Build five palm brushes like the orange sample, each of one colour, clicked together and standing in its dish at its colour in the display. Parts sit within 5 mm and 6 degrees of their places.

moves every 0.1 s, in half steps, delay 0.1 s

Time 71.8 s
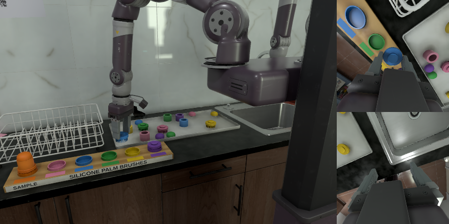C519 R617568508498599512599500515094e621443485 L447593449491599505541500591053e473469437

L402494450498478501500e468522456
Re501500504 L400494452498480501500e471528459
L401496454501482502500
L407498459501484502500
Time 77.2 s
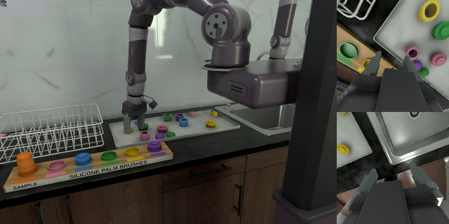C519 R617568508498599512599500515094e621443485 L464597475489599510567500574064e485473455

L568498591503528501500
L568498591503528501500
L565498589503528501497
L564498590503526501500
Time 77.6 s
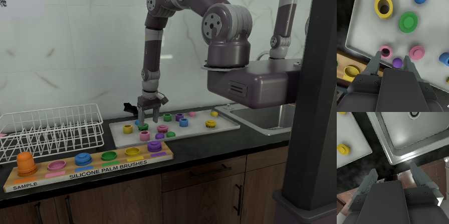C519 R617568508498599512599500515094e621443485 L477597494490599513581501558064e497474467

L564498590504524501500
L562498591504516501500
L561498589
L558498588502488499500
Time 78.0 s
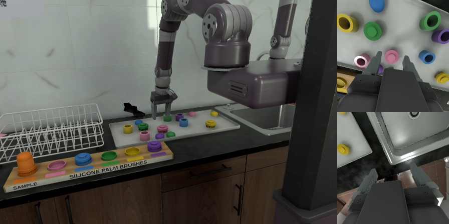C519 R617568508498599512599500515094e621443485 L491597514491598516590501544061e508478476

L558498588504474501500
L558498588504468501500
L555498584503466501500
L550502576503470501500
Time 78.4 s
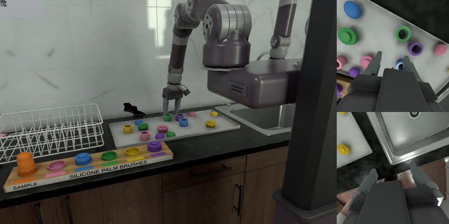C519 R617568508498599512599500515094e621443485 L503597533489598515582501558061e520485483

L542508564504474501500
L527512539504482501500
L509516514502492499500
L501514502
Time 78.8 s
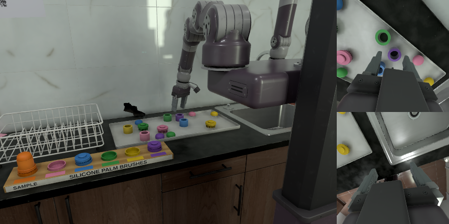C519 R617568509498599512599500515094e621443485 L512599547485598514569501573061e528497487

L499508498
hold
hold
hold
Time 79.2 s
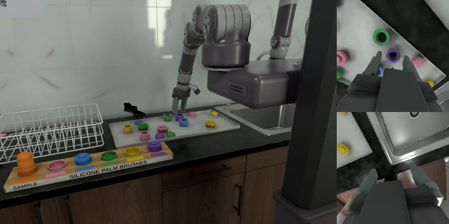C519 R617568508498599512599500515094e621443485 L513601548485598514568500573061e528500487

hold
L501514502
L501530504
L501538502
L500536500
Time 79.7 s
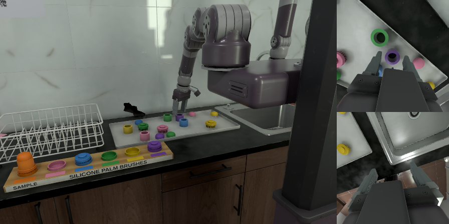C519 R617568508498599512599500515094e621443485 L513606549485598514568500573061e528507486

L499522498
L499510496
hold
hold
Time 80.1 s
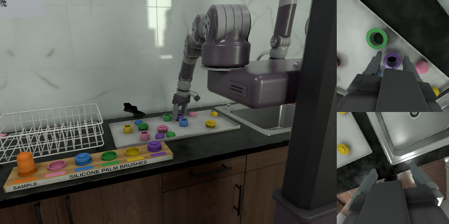C519 R617568508498599512599500515094e621443485 L513611549485598514568500573061e528511486

L501498497501500502471
hold
hold
hold
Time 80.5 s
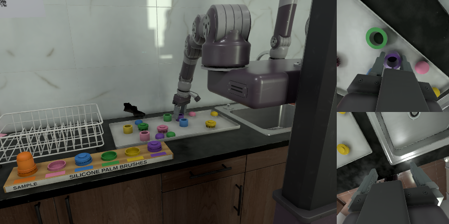C519 R617568508498599512599500515094e621443485 L513611549484598514568500573044e529511486

L499494498
L499476498
L498454494
L494442483500506500500
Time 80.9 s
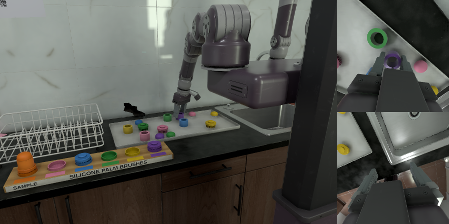C519 R617568509498599512599500515094e621443485 L513606549484598515568500573044e528505486

L488442466499512498500
L480454443497522499500
L471472425498532501500
L466484416500536500500
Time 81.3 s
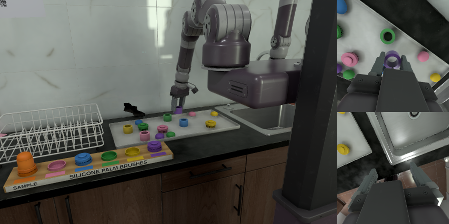C519 R617569508498599512599500515094e621443485 L509596538487598517579500561044e524486484

L465488413498536501500
L466490410498536501500
L465490406498532501500
L461488401498512501500
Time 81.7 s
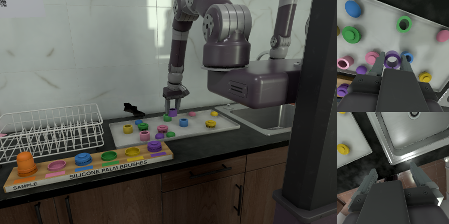C519 R617568508498599512599500515094e621443485 L501594518492598520593500538044e515475477

L459488402499494498500
L462488405499484498500
L462490411497480499500
L460490410498478501500
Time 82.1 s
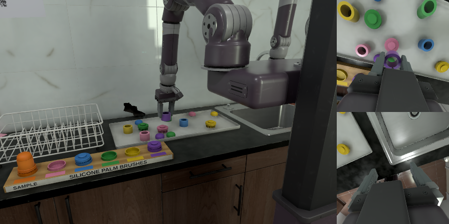C519 R617568508498599512599500515094e621443485 L494592500491598519590499544044e509469472

L457488403499474503500
L457488396498472501500
L456488394498470501500
L458492398498468501500
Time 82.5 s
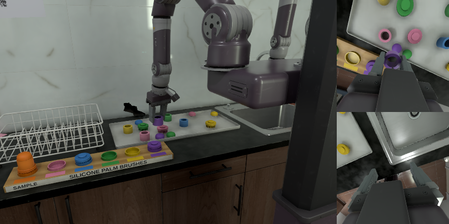C519 R617568508498599512599500515094e621443485 L485589479488598517580500560044e500464461

L460496406498468501500
L473504431498476501500
L487514462500486500500
L495516485500494500500
